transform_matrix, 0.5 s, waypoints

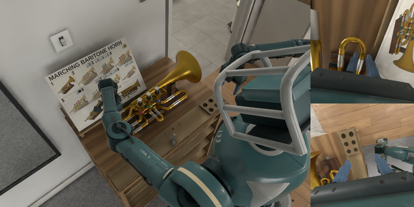R 320 -304 214, -1 -1 -100, -100 -1 1, 66. L 631 154 95, 0 0 -100, 100 1 0, 23. Base. Camera -20 396 1037, 48 -37 -80, -64 -77 -3
right matrix: 0.008 -1.000 -0.011 0.320 -1.000 -0.008 -0.007 -0.304 0.007 0.011 -1.000 0.214; gripper: 0.066
left matrix: -0.014 1.000 -0.005 0.631 1.000 0.014 -0.001 0.154 0.000 -0.005 -1.000 0.095; gripper: 0.023
base: 0.000 0.000 0.000

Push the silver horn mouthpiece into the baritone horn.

right matrix: 0.008 -1.000 -0.010 0.320 -1.000 -0.008 -0.007 -0.304 0.007 0.010 -1.000 0.214
left matrix: 0.021 1.000 -0.019 0.575 0.979 -0.024 -0.202 0.129 -0.203 -0.014 -0.979 0.174; gripper: 0.052
